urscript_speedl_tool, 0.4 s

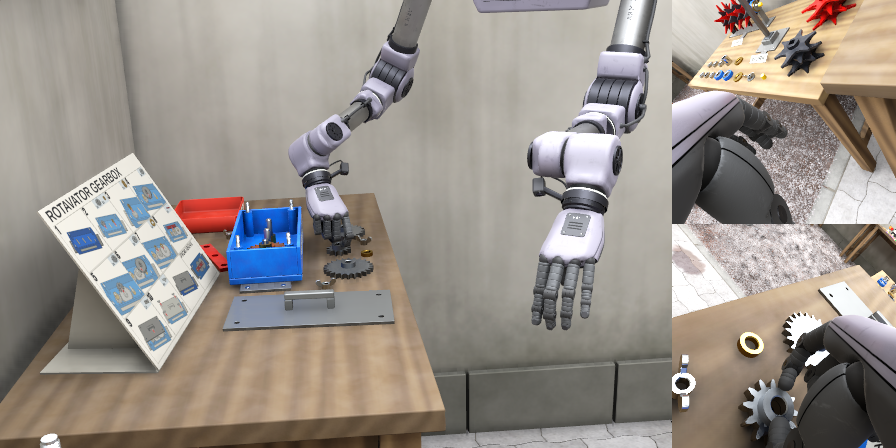R -26 533 1592, 0 100 0, 37 0 -93, 13, tips 15 26 109, 22 64 110, 5 45 63, -12 43 56, -28 40 51. L 300 452 1036, 0 100 0, 55 0 83, 96, tips 15 12 123, 26 -105 124, 5 -106 125, -16 -106 122, -40 -102 103. Base. Camera 1369, -2 29 96, 100 5 0

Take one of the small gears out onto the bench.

speedl(in_tool([-0.001, 0.001, 0.000, 0.00, 0.00, 0.00]), a=5) # right
rq_move(211) # right
set_thumb([-0.003, -0.021, 0.005]) # right
set_index([0.003, 0.021, 0.005]) # right
set_middle([0.000, 0.000, 0.000]) # right
set_ring([0.000, 0.000, 0.000]) # right
set_little([0.000, 0.000, 0.000]) # right
speedl(in_tool([0.000, 0.000, 0.000, 0.00, 0.00, 0.00]), a=5) # left
rq_move(0) # left
set_thumb([0.000, 0.000, 0.000]) # left
set_index([0.000, 0.000, 0.000]) # left
set_middle([0.000, 0.000, 0.000]) # left
set_ring([0.000, 0.000, 0.000]) # left
set_little([0.000, 0.000, 0.000]) # left
set_base([0.000, 0.000, 0.000])
